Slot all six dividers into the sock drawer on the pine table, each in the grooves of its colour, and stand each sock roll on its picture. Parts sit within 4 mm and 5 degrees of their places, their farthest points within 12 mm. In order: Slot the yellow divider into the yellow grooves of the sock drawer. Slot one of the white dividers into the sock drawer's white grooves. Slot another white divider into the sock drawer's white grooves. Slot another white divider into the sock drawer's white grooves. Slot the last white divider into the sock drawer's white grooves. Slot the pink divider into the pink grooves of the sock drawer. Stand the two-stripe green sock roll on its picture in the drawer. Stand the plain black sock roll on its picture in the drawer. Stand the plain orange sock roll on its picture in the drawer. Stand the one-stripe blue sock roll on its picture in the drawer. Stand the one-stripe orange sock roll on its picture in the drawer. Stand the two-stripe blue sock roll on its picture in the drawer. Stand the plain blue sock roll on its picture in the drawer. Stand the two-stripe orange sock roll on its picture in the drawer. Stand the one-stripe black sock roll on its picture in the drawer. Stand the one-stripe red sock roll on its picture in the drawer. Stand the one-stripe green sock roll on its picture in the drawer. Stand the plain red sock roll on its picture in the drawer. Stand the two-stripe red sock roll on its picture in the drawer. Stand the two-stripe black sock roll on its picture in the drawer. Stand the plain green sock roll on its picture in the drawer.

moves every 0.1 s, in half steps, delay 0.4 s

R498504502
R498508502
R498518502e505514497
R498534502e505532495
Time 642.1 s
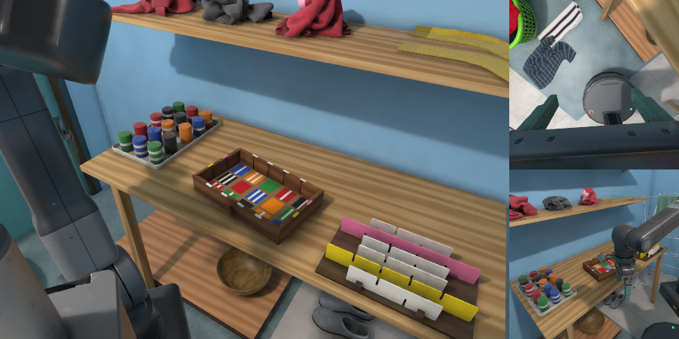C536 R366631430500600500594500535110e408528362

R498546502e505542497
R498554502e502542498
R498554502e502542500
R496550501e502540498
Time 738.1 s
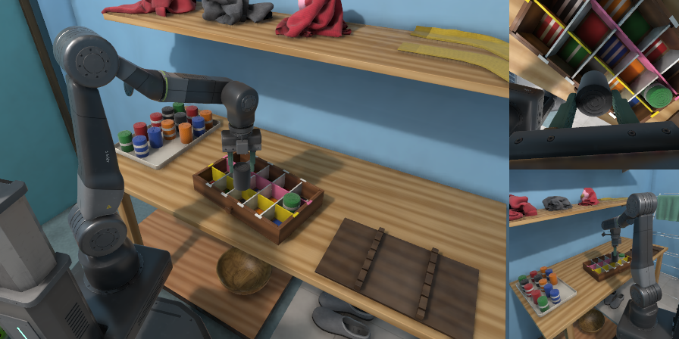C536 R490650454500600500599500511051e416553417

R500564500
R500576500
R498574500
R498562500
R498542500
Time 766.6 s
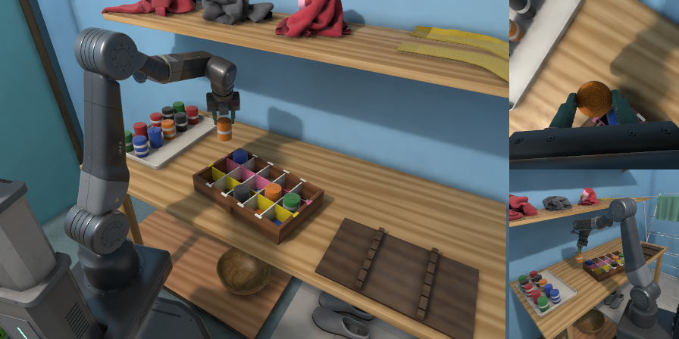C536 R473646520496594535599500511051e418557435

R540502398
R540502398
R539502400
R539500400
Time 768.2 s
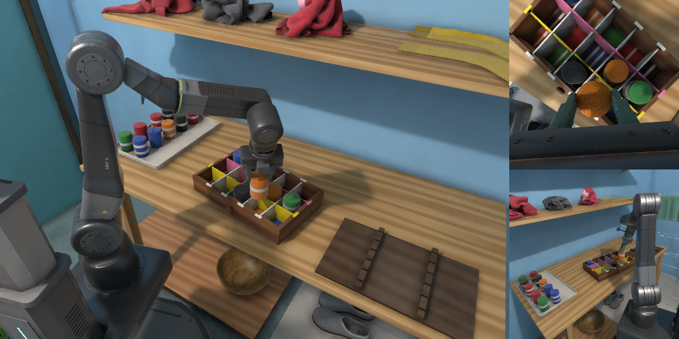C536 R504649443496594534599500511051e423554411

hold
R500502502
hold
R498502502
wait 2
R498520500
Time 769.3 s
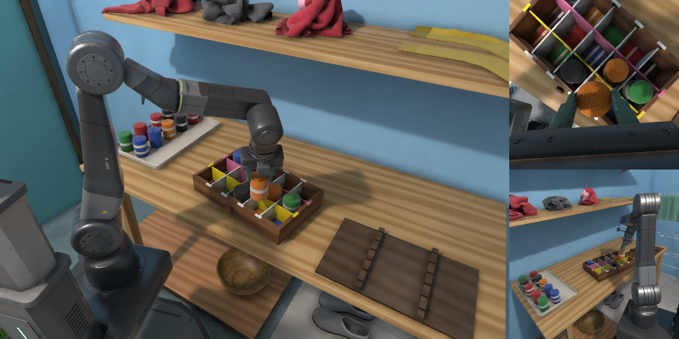C536 R504650443496594534599500511051e423554411

R500562500
R500542500
R498524500500500500523
R498510500
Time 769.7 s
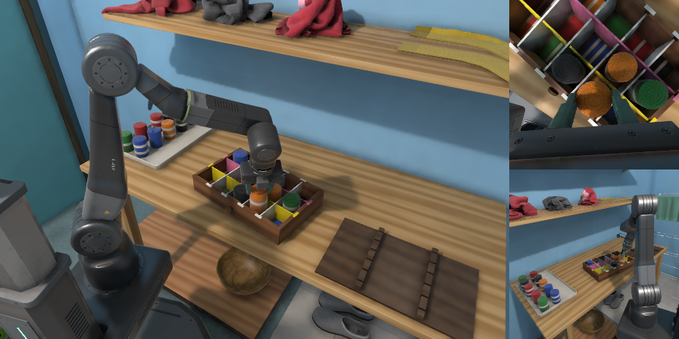C536 R504664443496594534599500511051e429555413

hold
hold
hold
hold
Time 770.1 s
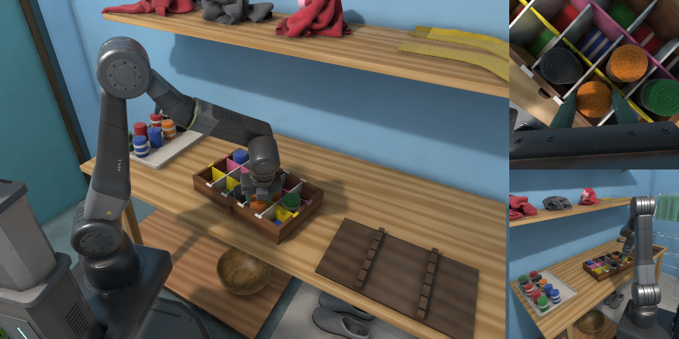C536 R503671443496594534599500511051e434557415

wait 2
R500488500
R495472503
R478456515
R456450533498500500500
R434460548
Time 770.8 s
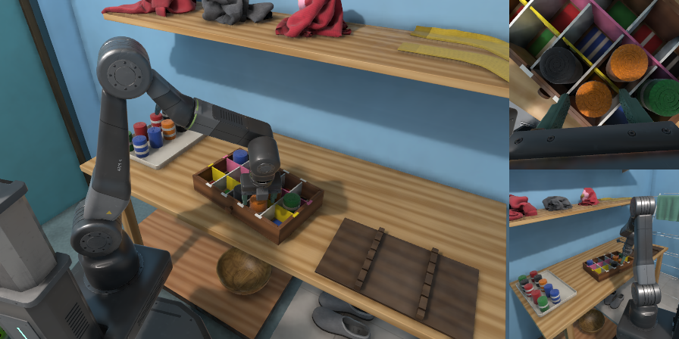C536 R503671443496594534599500511074e434557415

R421476560496500499500
R413490564494500499500
R413496566492500500500
R412500564492500500500
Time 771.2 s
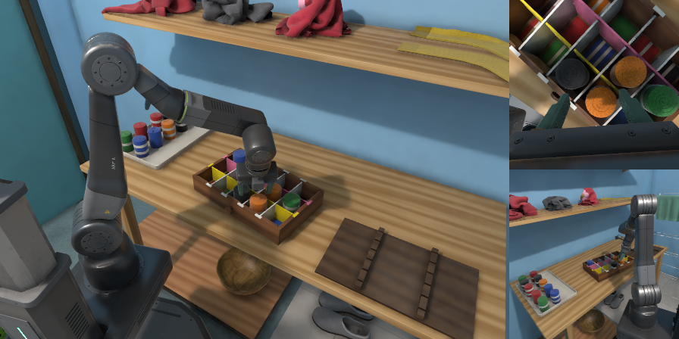C536 R497662448496594533599500511074e422554413

R412502564492500500500
R413502564492500500500
R413502564492500500500
R413502564492498500500
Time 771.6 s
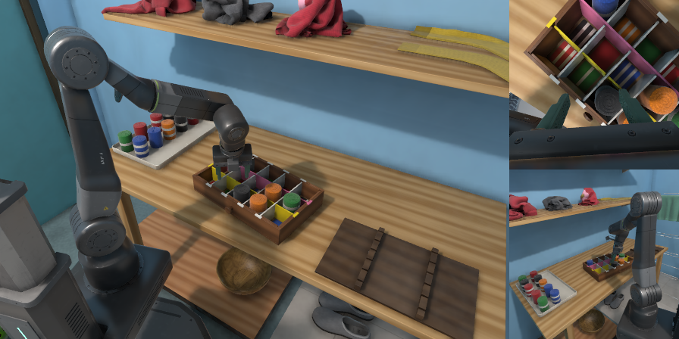C536 R479659462497596528599500511074e409551412

R413502564494498499500
R413504564494500501500
R413502564492500500500
R413502564492500500500
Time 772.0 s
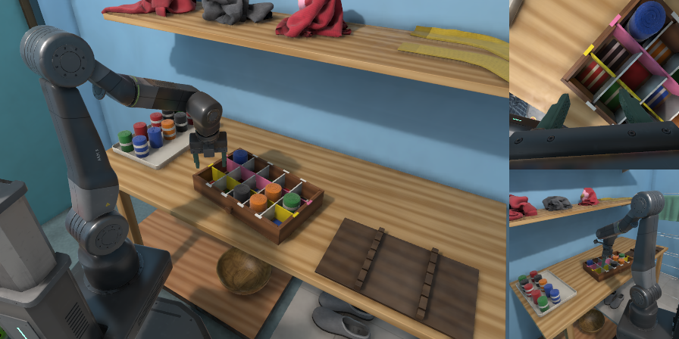C536 R462659474498597522599500511074e404551411

R413502564492500500500
R415504565492500500500
R415504567492500500500
R413502566492500500500
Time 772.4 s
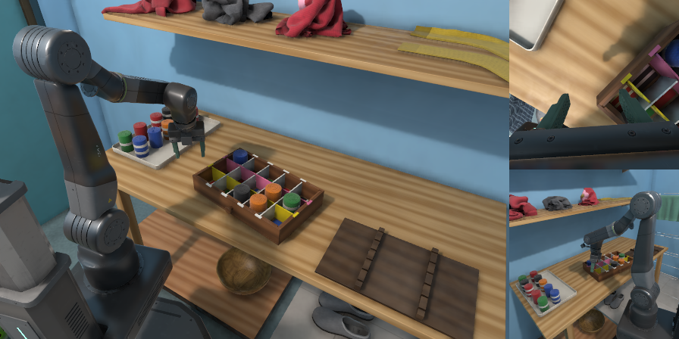C536 R441659490499599515599499512074e402551415

R413502564492500500500
R413502564492500500500
R413504564492500500500
R415506565494500501500
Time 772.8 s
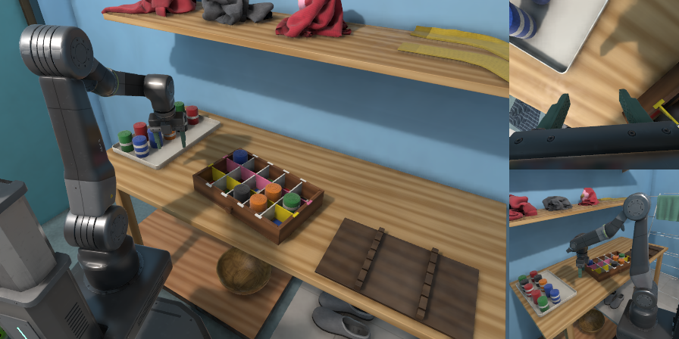C536 R422659504500600509599499511074e399553425

R418508563496500501500
R428512553
R443516542498500502500
R463516528
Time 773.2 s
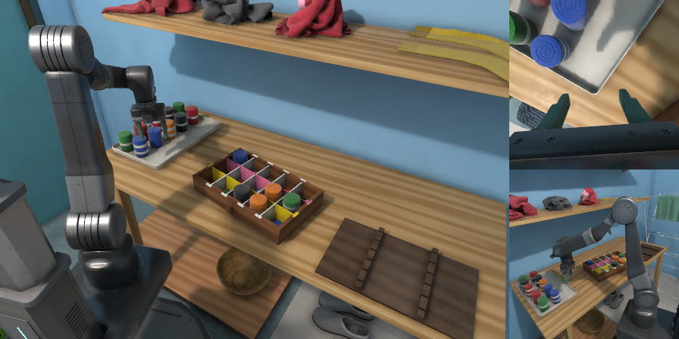C536 R403660518501600502599499511074e394557438

R480516514
R493510505
hold
hold
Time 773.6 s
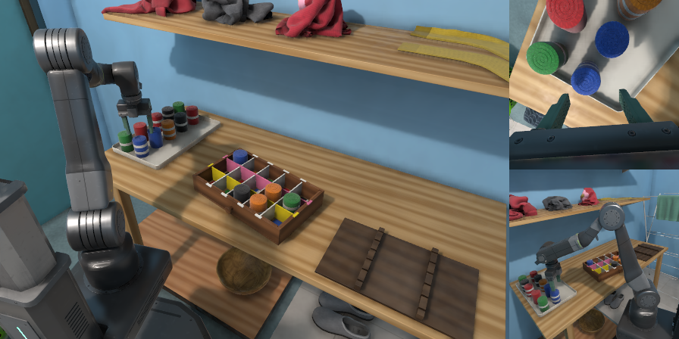C536 R389662529500600500599500511074e388561448

hold
hold
hold
R503502497
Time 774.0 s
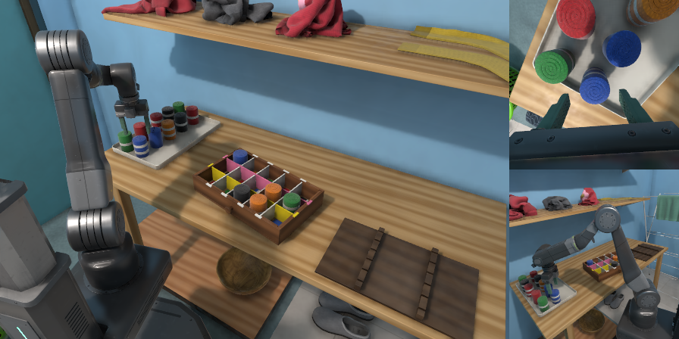C536 R387664530500600500599500511074e388561449

hold
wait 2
R500518500
R500536500
R500544500
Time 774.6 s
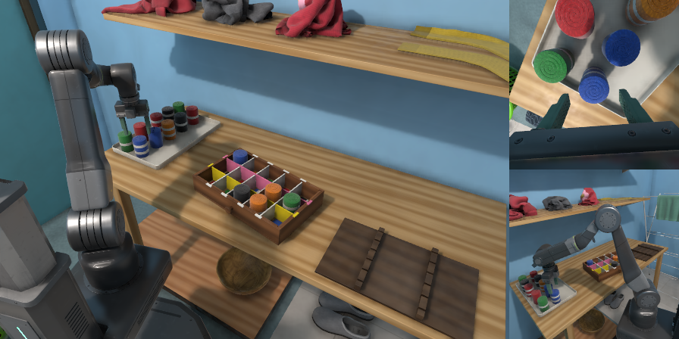C536 R388664530500600500599500511074e388561449

R500540498
R500524498
hold
hold
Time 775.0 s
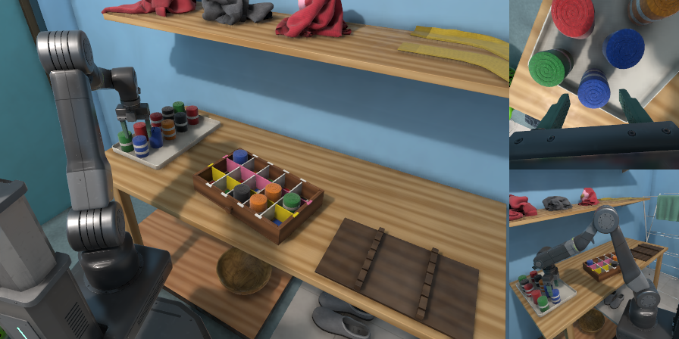C536 R388670530500600500599500511074e388563452

R500502498500500500462
hold
hold
hold
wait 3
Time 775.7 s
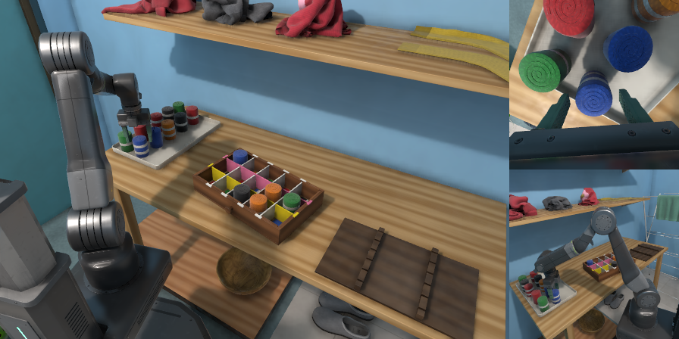C536 R388673530500600500599500511074e387563453

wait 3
R500486500
R505470497
R522452486
R542440477
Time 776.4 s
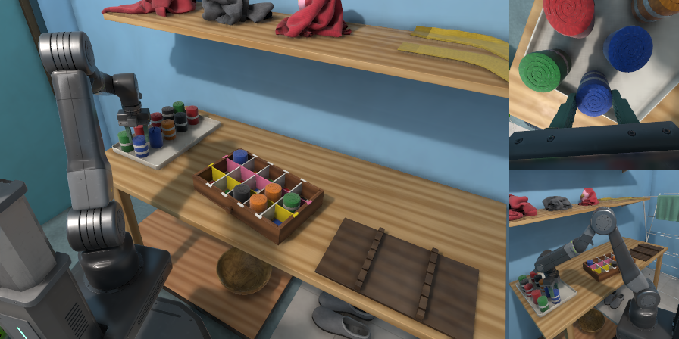C536 R388673530500600500599500511051e387563453

R563440465
R580448457
R587458452
R589466451
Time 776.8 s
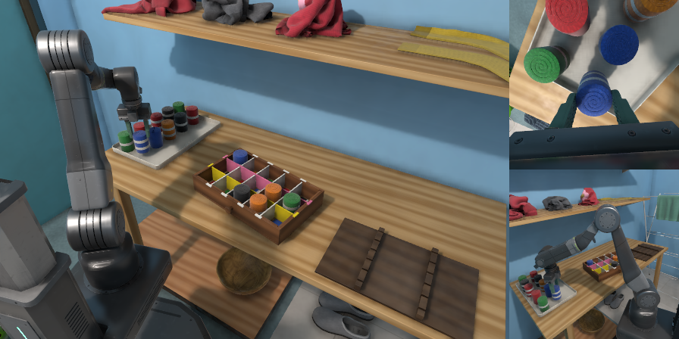C536 R392663528500600500599500511051e390560447

R592474449
R592478449
R594482450
R594486448
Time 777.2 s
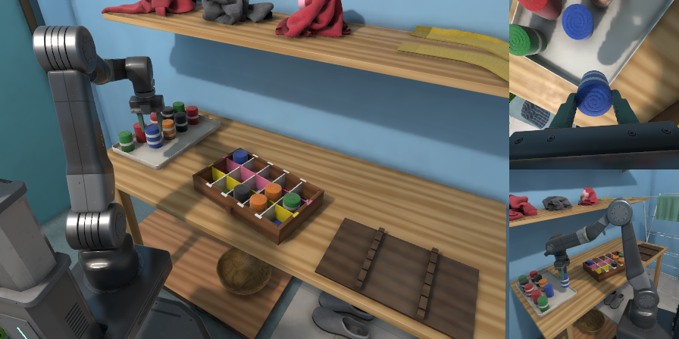C536 R410653518499600500599501511051e397555435

R594490448
R594492450
R594496450
R594500448
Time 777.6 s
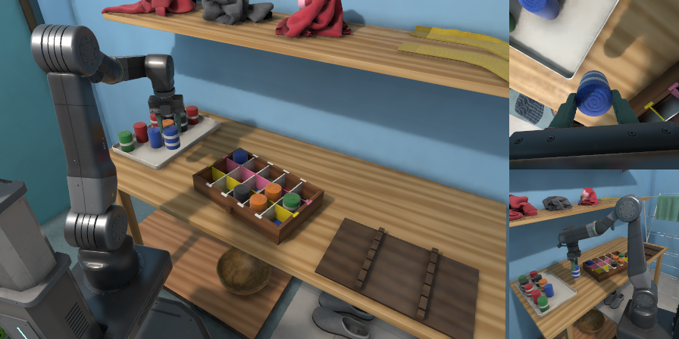C536 R431649507499600500599501511051e402553427

R596500448
R596500450
R594502450
R594504448
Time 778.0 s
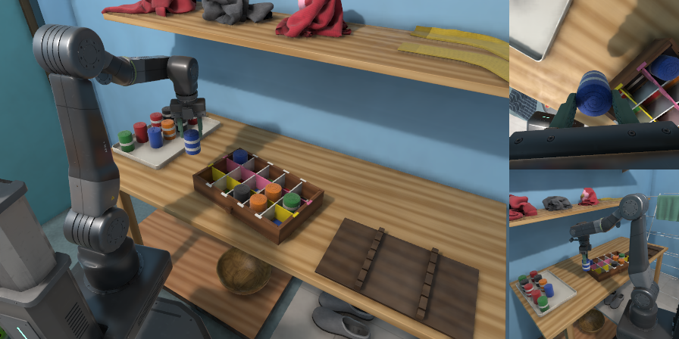C536 R451647495499600500599501511051e406553423

R596502448
R596502450
R594504450
R589508451
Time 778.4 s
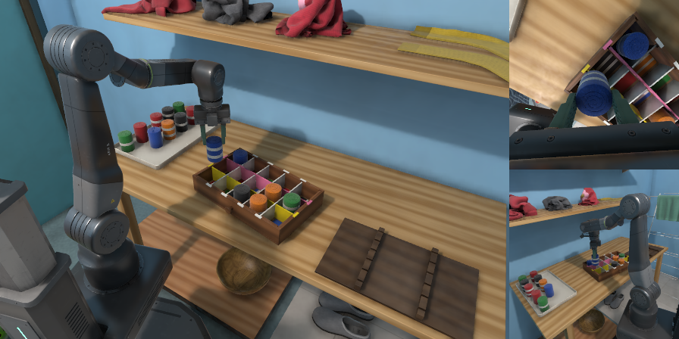C536 R469647485499600500599501511051e410553423

R577510458
R563510467
R542512477
R524512487
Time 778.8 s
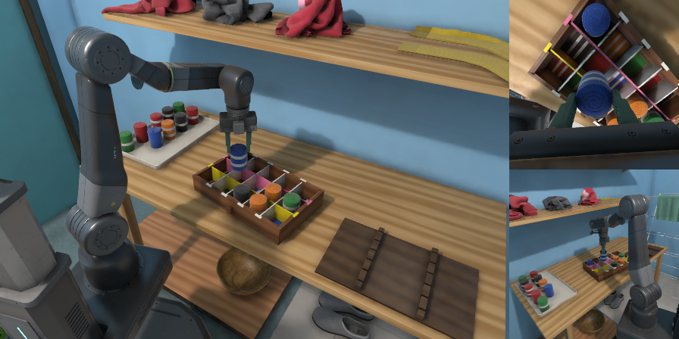C536 R492648473499600500599501511051e421555425

R507508495
hold
hold
hold
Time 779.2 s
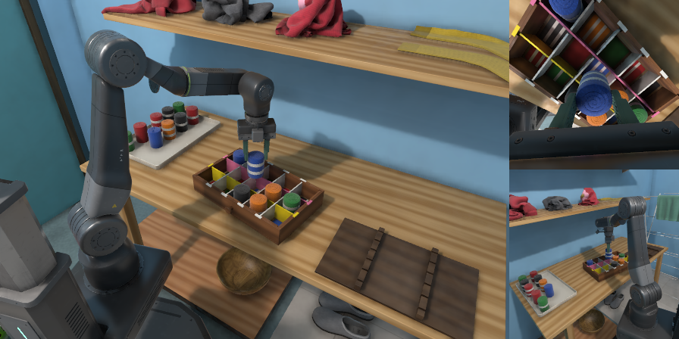C536 R502649468500600500599500511051e426557426

hold
R498502502
hold
R498502500
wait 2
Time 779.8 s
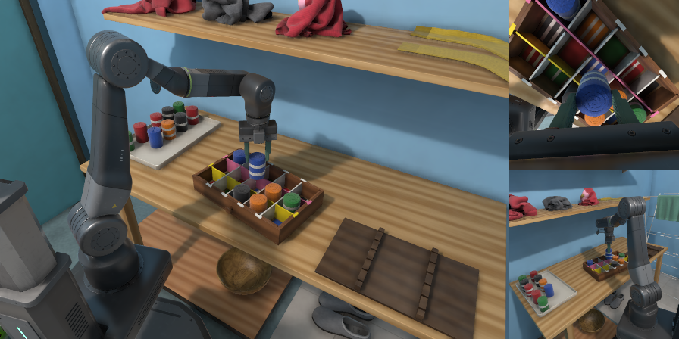C536 R502650468500600500599500511051e427557427

R498518500
R498538498
R498562498
R500578500
R500576500
R498562500
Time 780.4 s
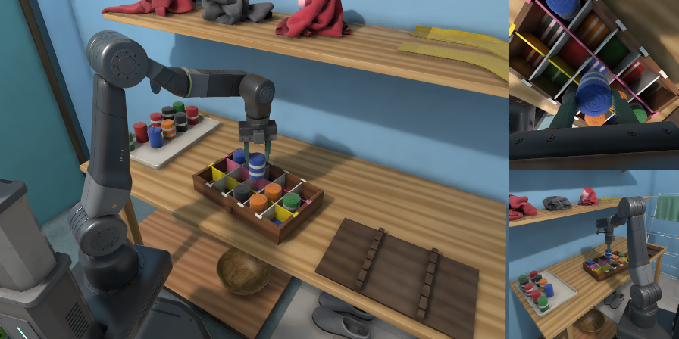C536 R502651467500600500599500511051e427557427

R498542500
R498526500500500500523
hold
hold
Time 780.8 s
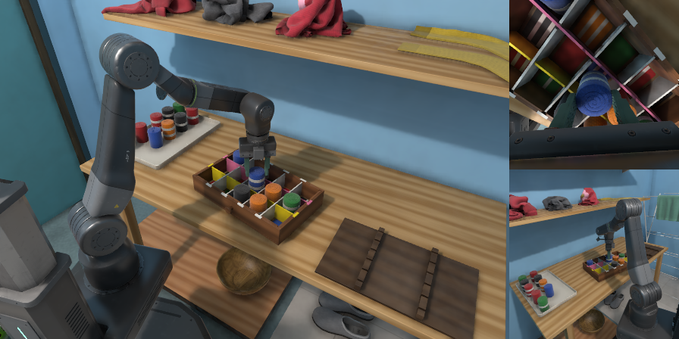C536 R502668467500600500599500511051e433561432

R500502500
hold
hold
hold
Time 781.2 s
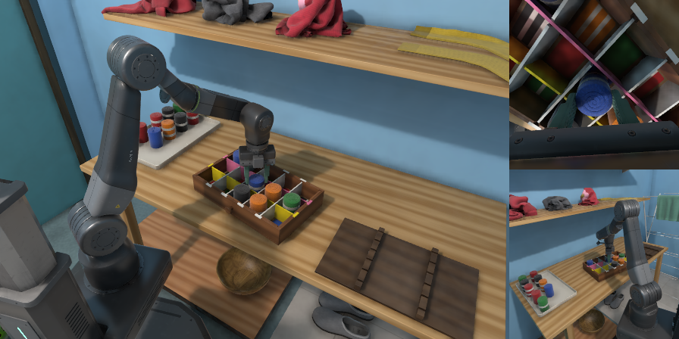C536 R502672467500600500599500511061e434561433

R498488500
R496472501
R480456514
R460450530
R438458547
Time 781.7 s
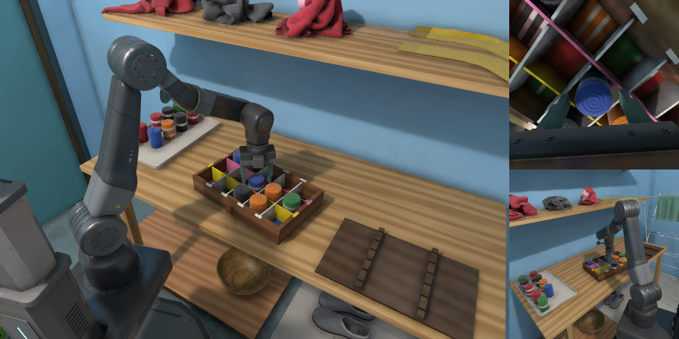C536 R502672467500600500599500511074e435561433

R423474558
R416488563
R414496562
R413500564
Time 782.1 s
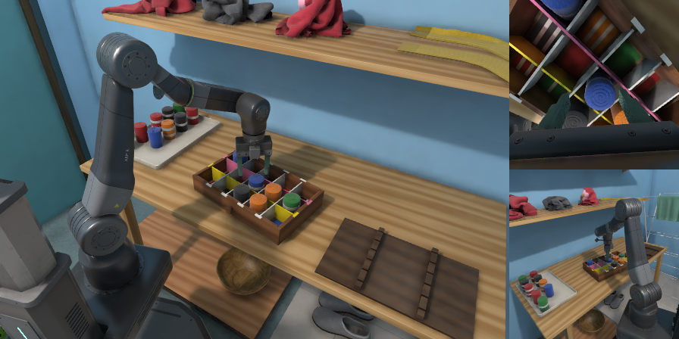C536 R498664471500600500599500511074e429559431

R413500564
R413500564
R413502564
R415502565
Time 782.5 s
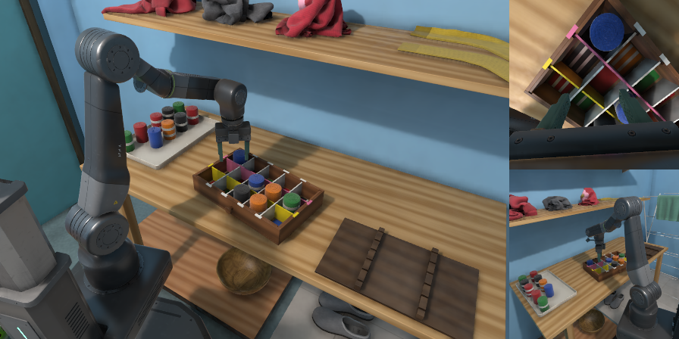C536 R478660486500600499599500511074e418556432

R415502565502498500500
R413502564
R413502564
R415502565
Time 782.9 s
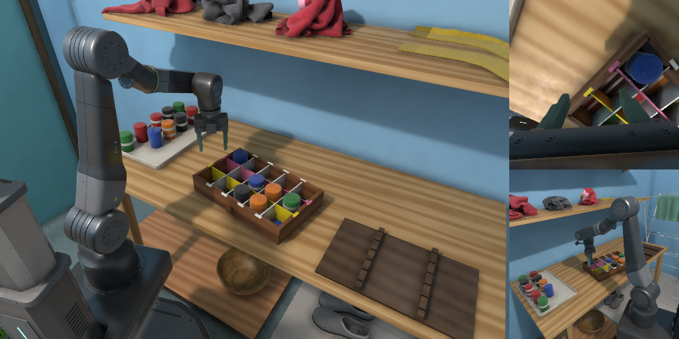C536 R459659500500600499599500511074e411556435

R415502565
R415502565
R415502565
R416502563
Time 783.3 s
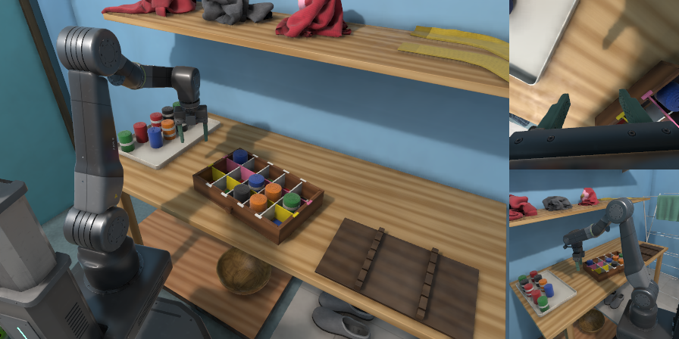C536 R441659514501600500599500512074e406558441

R414502562
R416504563
R418508561
R430512554
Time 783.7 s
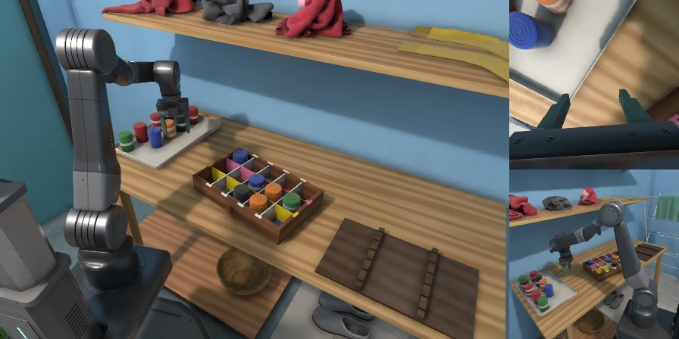C536 R422660529501600500599500512074e400561449

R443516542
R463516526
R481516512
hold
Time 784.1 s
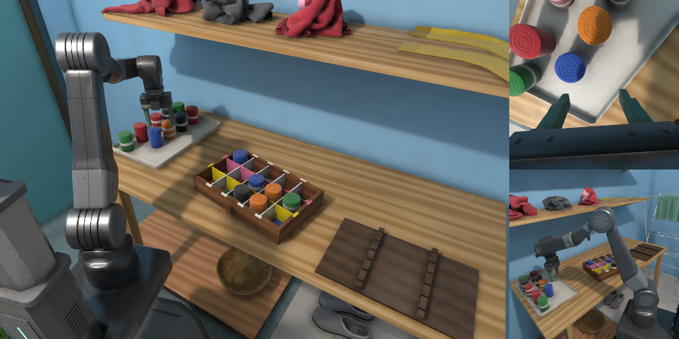C536 R404660542500600500599500512074e393566459

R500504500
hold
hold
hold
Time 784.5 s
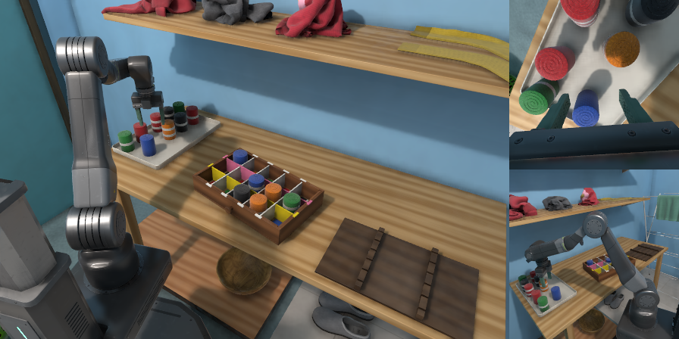C536 R397663547500600500599500512074e391569462

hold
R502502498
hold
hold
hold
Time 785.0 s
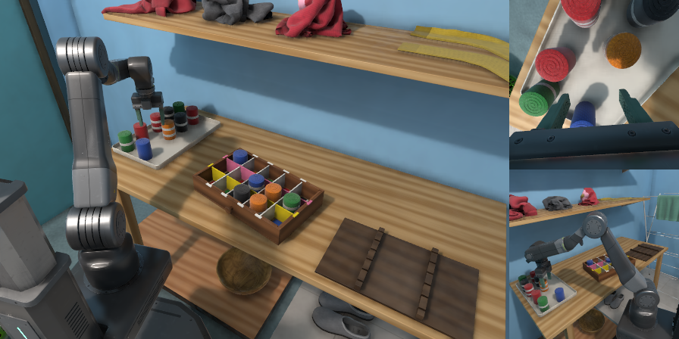C536 R397664547500600500599500512074e391569463

R499488487
R495476470
R485478439
R479490413
R479502411
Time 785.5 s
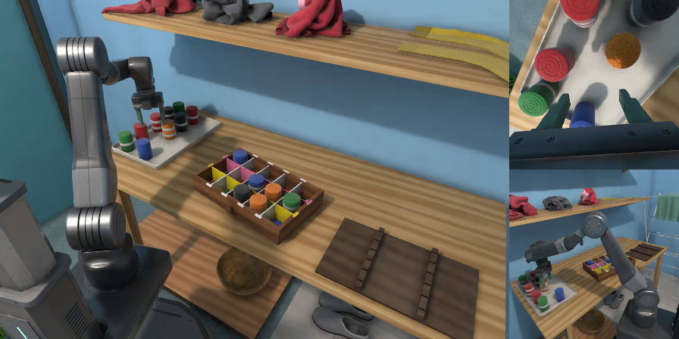C536 R398664547500600500599500512074e391569463

R484514429
R489520457
R495520478
R500514492
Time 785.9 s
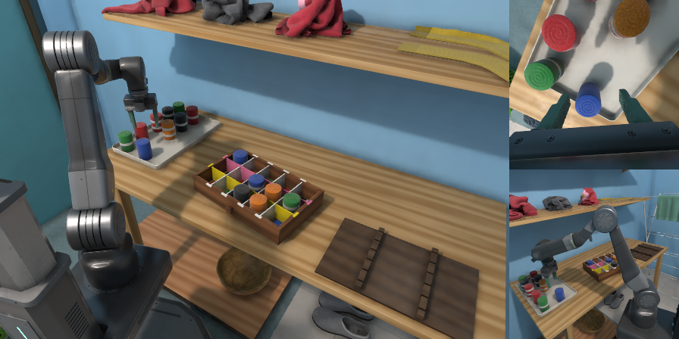C536 R394660533500600501599500512074e391562452

hold
hold
R500520500
R500538500500502500500
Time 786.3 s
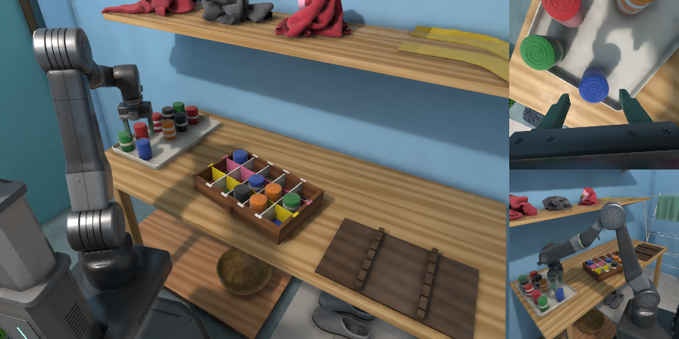C536 R392664525500600500599500512074e390559444

R500544500
R500538500
R500524500
R500510498
hold
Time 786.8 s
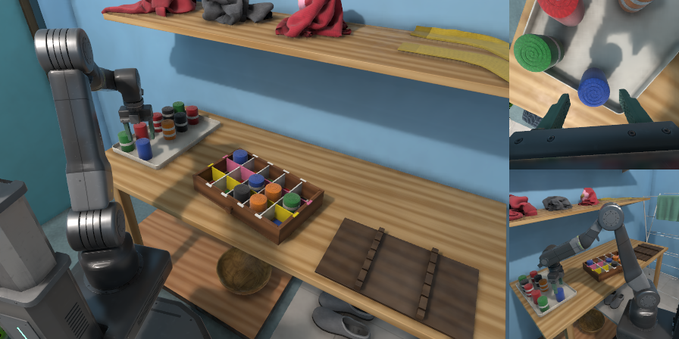C536 R392669525500600500599500511074e390561448

R500500500500500500462
R500500500
hold
hold
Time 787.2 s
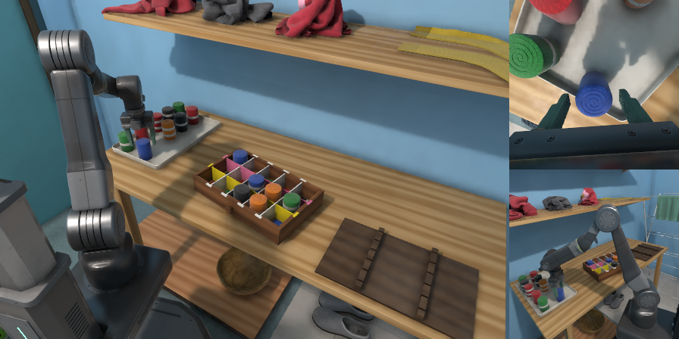C536 R392673525500600500599500511074e389561449

hold
hold
hold
hold
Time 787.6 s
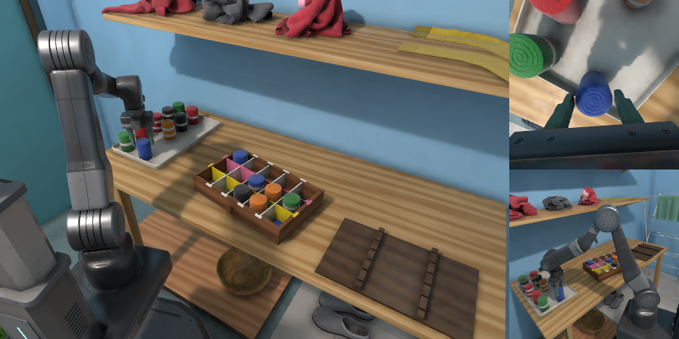C536 R392673525500600500599500511052e389561449

R500486498
R505470497
R520450484
R540440468
R560438454
R572448445
R580460438
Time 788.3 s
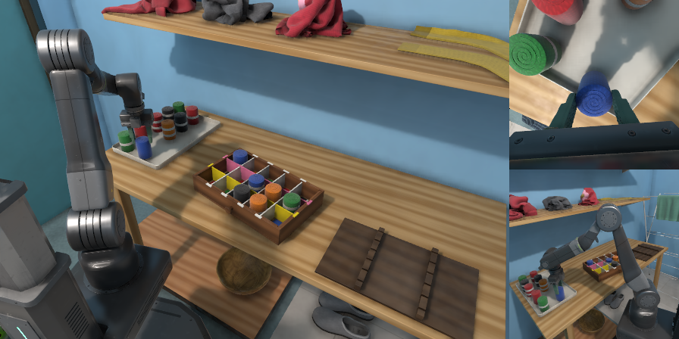C536 R393668524500600500599500511051e391559445

R582468437
R584472437
R587478436
R587484434
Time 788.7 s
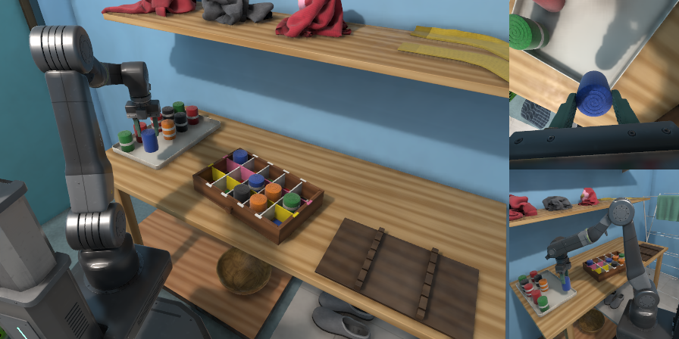C536 R407655514500600500599500511051e397554431

R587486434
R587490434
R587494436
R587498434
